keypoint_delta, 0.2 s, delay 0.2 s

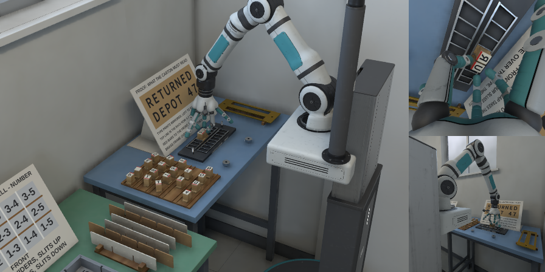R -11 1160 2002, -4 100 -3, -58 0 81, 34, tips 0 -25 147, 111 -36 130, 15 20 147, -14 20 146, -111 -36 131. Base. Camera 1220, 0 51 86, 100 1 0

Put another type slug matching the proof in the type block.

R503481433495497487508501505t500499500i501500500m500500501r500500500l499499499 B500500500
